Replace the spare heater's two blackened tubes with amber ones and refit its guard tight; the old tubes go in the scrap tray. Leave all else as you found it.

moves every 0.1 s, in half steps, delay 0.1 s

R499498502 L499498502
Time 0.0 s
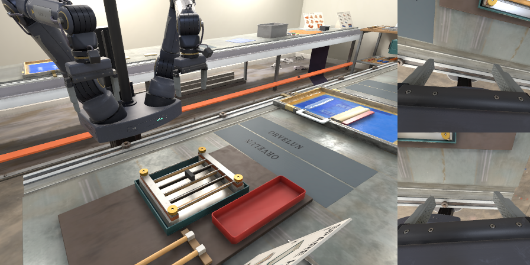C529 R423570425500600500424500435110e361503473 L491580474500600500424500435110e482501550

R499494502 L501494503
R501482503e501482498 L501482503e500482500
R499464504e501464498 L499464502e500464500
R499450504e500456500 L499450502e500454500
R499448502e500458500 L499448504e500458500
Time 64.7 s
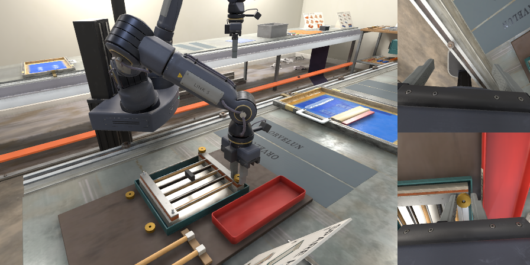C529 R526622397500600500566500425026e459522406 L537558530500600500487500401110e480479580

R499498502498380499500e489520488
R499498502498386499510
R499498502498430499509
hold
hold
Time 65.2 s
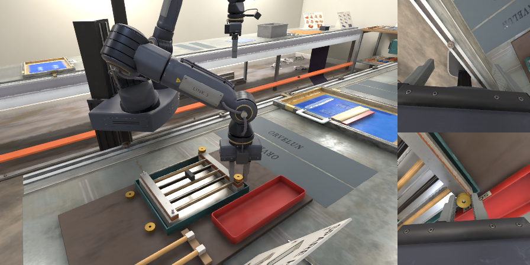C529 R526622397500600500600500502035e456527403 L537558530500600500487500401110e480479580

R496498502500508500500
R496498502500548500500e503498502
R499498502500590500500
R501498503500612500500
R501496503500614500500e512484510
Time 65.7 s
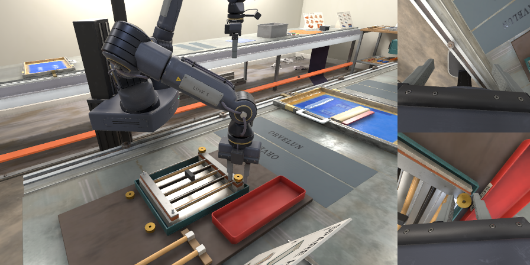C529 R526622397500600500591500459035e457526404 L537558530500600500487500401110e480479580

R498496503500616500500
R497498501500614500500
R499498502498616499500
R499498502498616499500e513484513
R498496503500616500500
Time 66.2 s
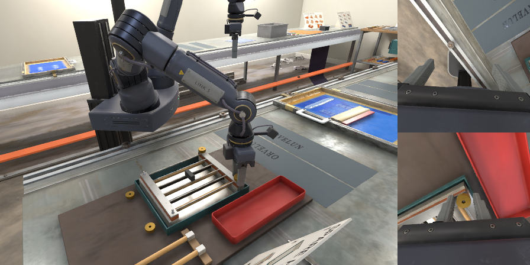C529 R526622397500600499507499400035e461520408 L537558530500600500487500401110e480479580

R498498503501614498500
R499498502501612498500
R499498502500616500500
R499496502500614500500e516488515
R498496503500614500500
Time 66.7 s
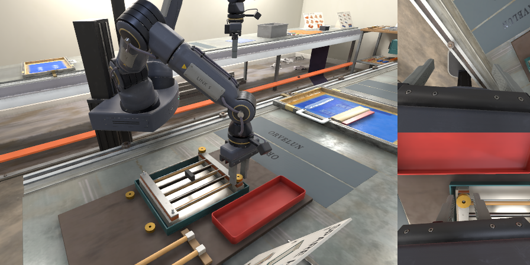C529 R526622397500600500410500456035e466515413 L537558530500600500487500401110e480479580

R496498502500614500500
R499498502500616500500
R499498502500616500500e517490518
R499496502498614499500
R499498502498612499500
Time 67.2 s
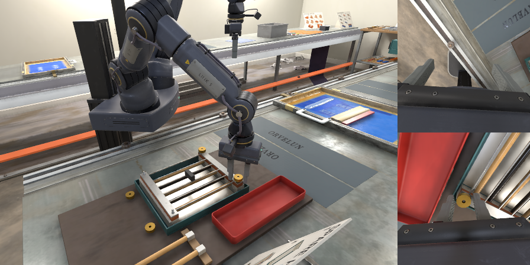C529 R526622397500600500413500549035e470512417 L537558530500600500487500401110e480479580

R498498503501612498500
R499498502501614498500e518492516
R499498502500606500465
R499498502500568500500
hold
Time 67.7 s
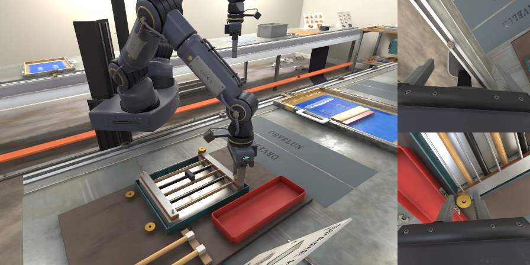C529 R526622397500600500494500600035e475509423 L537558530500600500487500401110e480479580

hold
hold
hold
R496498502500492500500
R496498502500450500500
R496498502497406501500
